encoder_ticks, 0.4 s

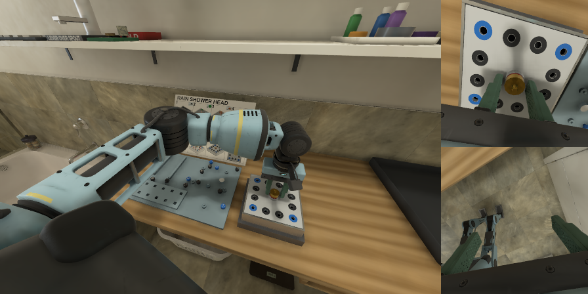R joints 30 115 17 123 -55 96 -143, 315 -386 316, 0 0 -100, 0 -100 0, 110. L joints 113 18 -95 83 92 -86 -100, 535 66 99, 0 0 -100, -27 96 0, 36. Torso joints 448. Base. Head 32 36. Camera 164 46 517, 69 43 -59, 53 -85 0
2387,3355,2243,3450,1420,3141,422,110,3334,2258,968,2991,3093,1072,911,36,448,0,0,2048,2413,2457

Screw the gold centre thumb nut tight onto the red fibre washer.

2382,3355,2240,3451,1417,3137,422,110,3338,2257,953,2988,3101,1085,1479,36,450,0,0,2048,2412,2457
